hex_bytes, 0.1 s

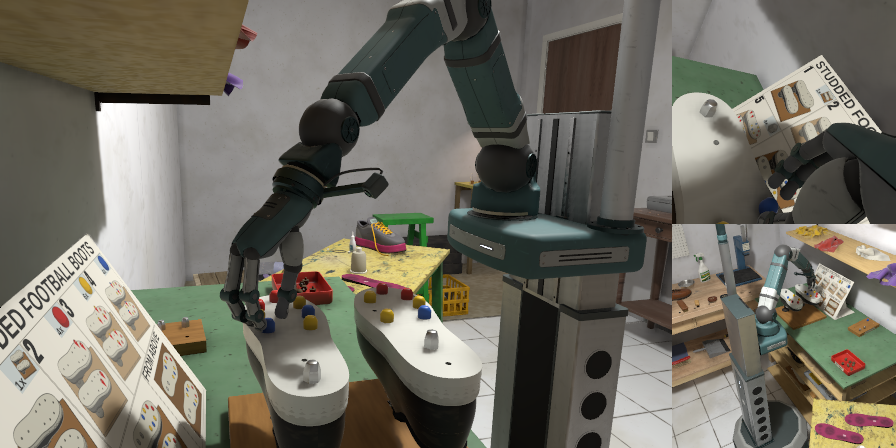R -76 205 525, 0 100 0, -69 0 -73, 22, tips 15 28 124, 24 65 125, 7 65 125. Base. Camera 409, 0 19 98, 100 -1 0

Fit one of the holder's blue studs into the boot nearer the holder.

8018007E2800800800C44800800800800800800800800800800800800
